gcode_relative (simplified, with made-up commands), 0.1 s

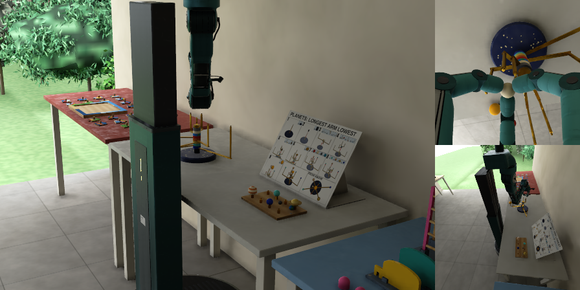R 279 383 232, 0 0 -100, -69 -72 0, 14, tips 0 -14 136, 13 8 136, -13 8 136. Base. Camera -879 -1820 769, 47 84 -28, 87 -49 0

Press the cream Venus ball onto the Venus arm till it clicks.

G91 G1 X-0.3 Y2.8 Z-3.6 A-0.2 B0.0 C1.2 S0.6
